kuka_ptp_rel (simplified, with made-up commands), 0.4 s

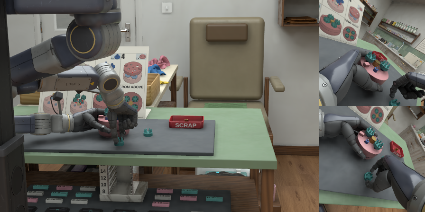R joints -74 66 111 119 -32 -57 -47, 428 -192 36, 0 0 -100, 98 -22 0, 17, tips 15 24 124, 15 69 125, 7 44 74, -10 40 66, -21 39 59. L joints 4 27 -44 59 118 -28 -31, 534 -153 54, -11 -96 -25, -97 17 -20, 96, tips 15 8 123, 23 -107 124, 4 -103 126, -12 -102 123, -28 -97 106. Torso joints 618. Base. Camera -1136 -505 485, 97 12 -22, 12 -99 -1

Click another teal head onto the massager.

R: PTP_REL {A1 0.01, A2 -0.15, A3 0.14, A4 -0.17, A5 0.18, A6 0.12, A7 0.01}
R: GRIP(11.0)
R: SET_thumb({thumb_x 0.1, thumb_y 5.1, thumb_z 0.0})
R: SET_index({index_x -0.3, index_y -3.9, index_z -0.4})
L: GRIP(83.5)
